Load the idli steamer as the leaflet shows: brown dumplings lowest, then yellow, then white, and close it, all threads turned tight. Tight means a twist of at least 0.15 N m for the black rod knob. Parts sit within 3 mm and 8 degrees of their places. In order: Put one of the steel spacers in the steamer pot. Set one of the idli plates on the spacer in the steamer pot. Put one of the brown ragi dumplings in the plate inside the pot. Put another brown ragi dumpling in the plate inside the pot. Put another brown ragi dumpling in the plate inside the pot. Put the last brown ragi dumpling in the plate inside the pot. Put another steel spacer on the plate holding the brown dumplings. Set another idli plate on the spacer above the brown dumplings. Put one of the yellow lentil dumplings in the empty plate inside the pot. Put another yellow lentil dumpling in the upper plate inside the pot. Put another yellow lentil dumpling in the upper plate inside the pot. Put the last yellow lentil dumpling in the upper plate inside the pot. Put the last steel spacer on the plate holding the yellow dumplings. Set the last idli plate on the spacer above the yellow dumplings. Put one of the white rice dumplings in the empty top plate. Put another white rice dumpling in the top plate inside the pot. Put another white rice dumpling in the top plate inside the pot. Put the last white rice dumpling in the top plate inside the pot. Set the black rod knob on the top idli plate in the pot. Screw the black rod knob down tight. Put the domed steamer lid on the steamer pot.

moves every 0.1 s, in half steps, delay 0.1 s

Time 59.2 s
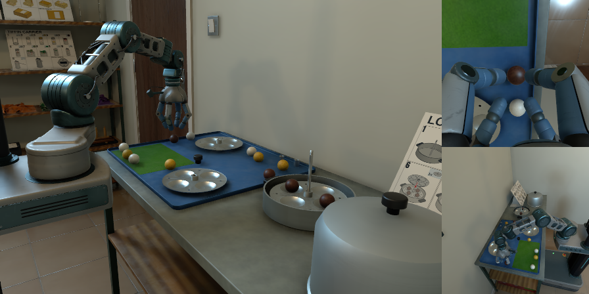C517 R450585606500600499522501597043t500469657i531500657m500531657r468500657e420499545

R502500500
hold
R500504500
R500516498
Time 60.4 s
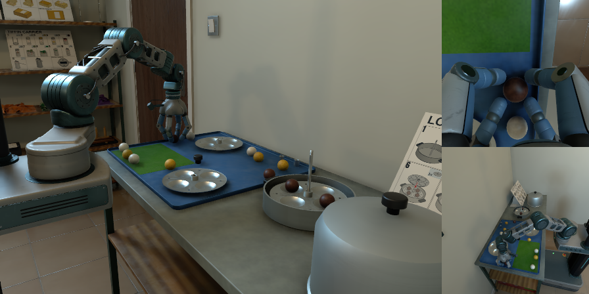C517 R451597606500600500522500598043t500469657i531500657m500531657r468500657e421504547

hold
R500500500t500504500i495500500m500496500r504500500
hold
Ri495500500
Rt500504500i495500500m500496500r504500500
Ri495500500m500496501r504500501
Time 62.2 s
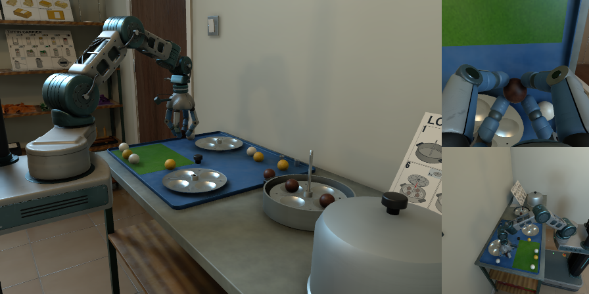C517 R461588593500600501523499597032t500475657i524500657m500525657r474500657e424495540

R567474417t500503499r505500498e515474453
R565474418
R567476415500502500500r504500499
R569476415i495500498
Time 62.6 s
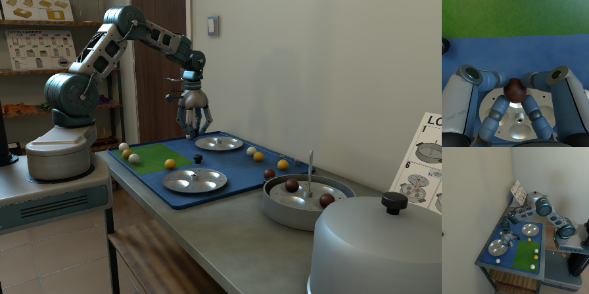C517 R476583576501600502523498597031t500475657i524500657m500525657r475500657e428489529

R567476415500502498500
R567476417
R567476417500502498500
R567476417
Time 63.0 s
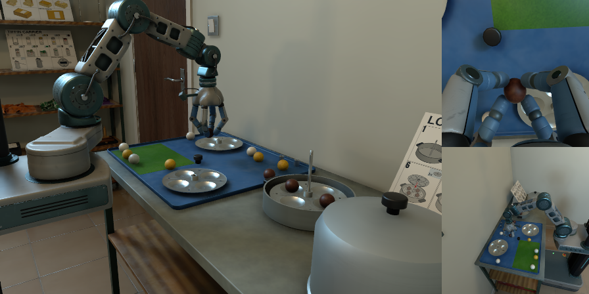C517 R490578559502600503524497597031t500475657i524500657m500525657r475500657e433485520

R567476417500502498500
R567476417e526498468
R567478417500502498500
R567478417
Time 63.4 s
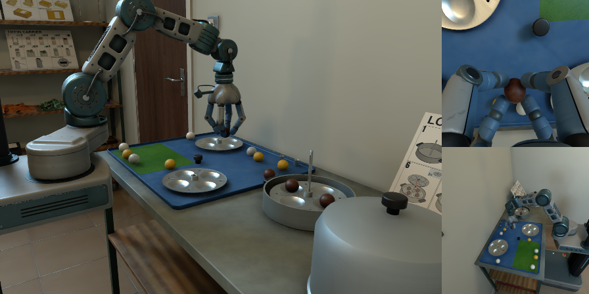C517 R504573541503600503525496597031t500475657i523500657m500525657r475500657e439483513

R569476417500502498500
R569476417500502496500
R565476418
R565476418
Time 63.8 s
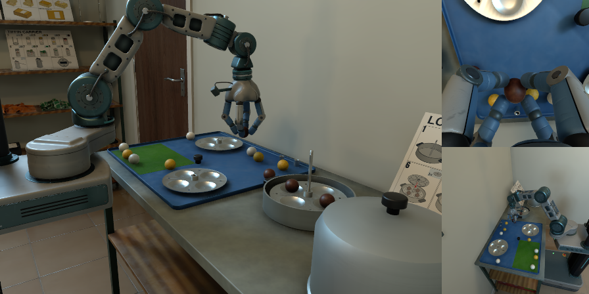C517 R518568524505600503526496596031t500475657i523500657m500525657r475500657e447483506

R567478417498500498500
R569478417498502496500
R567476417e548516465
R567476417500502498500e550522463
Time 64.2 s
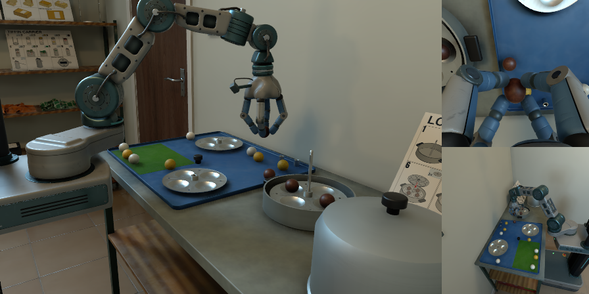C517 R533563506506600502527496596031t500475657i523500657m500525657r475500657e457484498

R567478417
R567478417500500496500
R569478415
R567480417498502496500
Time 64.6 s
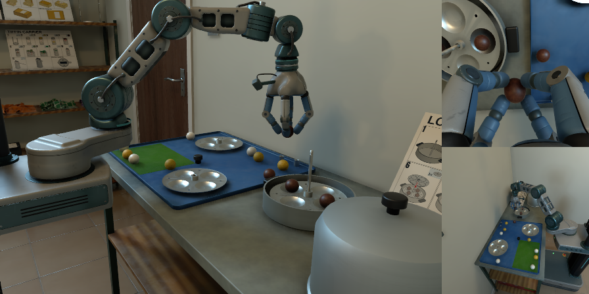C517 R547558489508600502527496596030t500475657i523500657m500525657r475500657e468488490

R565482418
R559486426
R554490434500500498500
R543498449
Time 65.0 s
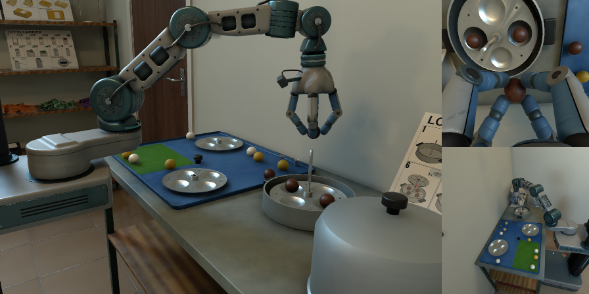C517 R560555473509600501528497596030t500475657i523500657m500525657r475500657e481493479

R530504464
R517506479
R507504490
R502500500500500498500
